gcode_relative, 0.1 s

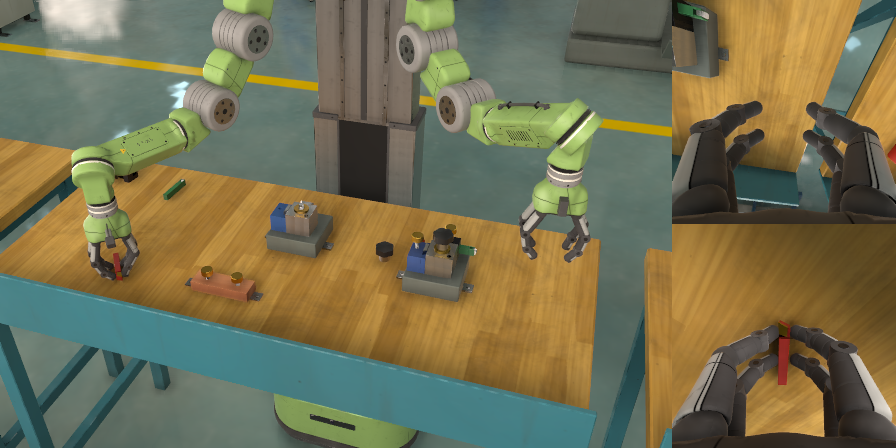R 513 -383 16, 0 0 -100, 66 -75 0, 10, tips 19 -12 147, 18 14 147, -18 15 147, -18 -15 147. L 381 502 175, 0 0 -100, -18 98 0, 48, tips 19 32 147, 18 -32 147, -18 -32 147, -18 32 147. Base. Camera 1528 488 991, -77 -28 -57, -32 95 -2

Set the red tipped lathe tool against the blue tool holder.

T1 G91 G1 X0.0 Y0.0 Z0.0 A0.0 B0.0 C0.0 S0.0
T1 M100 (middle) 0.0 1.6 0.0
T1 M100 (ring) 0.0 -2.1 0.1
T2 G91 G1 X0.0 Y0.0 Z0.0 A0.0 B0.0 C0.0 S47.7
